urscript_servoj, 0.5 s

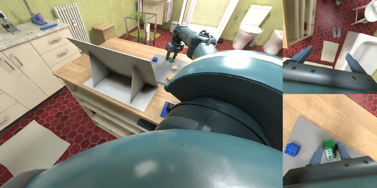R joints 67 67 -67 22 -92 71 -15, 411 -756 22, 17 -11 -98, -52 -85 0, 48. L joints 113 16 -98 31 -77 108 -150, 611 239 317, 0 0 -100, -25 97 0, 110. Torso joints 398. Base. Head -48 49. Camera 81 -58 463, 44 -48 -76, -74 -67 0
servoj([1.1730, 1.1639, -1.1670, 0.3881, -1.6083, 1.2425, -0.2644]) # right
rq_move(144) # right
servoj([1.9705, 0.2771, -1.7167, 0.5371, -1.3437, 1.8796, -2.6167]) # left
rq_move(0) # left
set_torso([0.398])
set_base([0.000, 0.000, 0.0000])
set_head([-0.8381, 0.8616])

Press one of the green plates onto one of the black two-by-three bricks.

servoj([1.1556, 1.1864, -1.1656, 0.4347, -1.6034, 1.2316, -0.2401]) # right
rq_move(254) # right
servoj([1.9709, 0.2779, -1.7166, 0.5391, -1.3436, 1.8795, -2.6156]) # left
set_base([0.000, 0.000, -0.0002])
